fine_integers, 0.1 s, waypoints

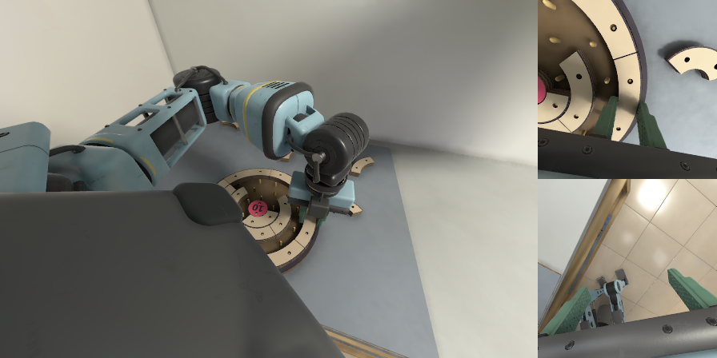R 375 -328 181, 0 0 -100, -17 -99 0, 110. L 410 171 49, 1 0 -100, 61 -79 1, 28. Base. Head 52 47. Camera 203 62 410, 42 54 -73, 79 -62 0
37520,-32799,18083,-31284,2648,-49,11000,40994,17142,4889,29719,10101,119,2771,0,0,0,9079,8190

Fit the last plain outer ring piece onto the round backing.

37656,-32682,18082,-31290,2649,-30,11000,41021,17186,4243,29685,10082,108,2569,-8,-18,0,8965,8157
